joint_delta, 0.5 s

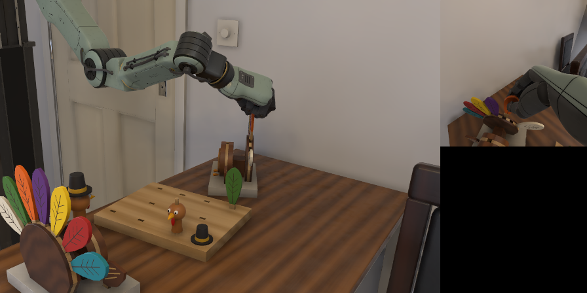R joints 30 49 60 54 -91 -14, 763 -147 233, -5 67 -74, 99 14 6, 1, tips 19 44 148, 30 63 150, 8 65 150, -14 52 68. Torso joints 635. Camera 925 -1183 477, -22 92 -32, 97 24 4

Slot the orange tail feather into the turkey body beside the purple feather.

R497493511488499531499t501518494i499491496m499491496r500500500
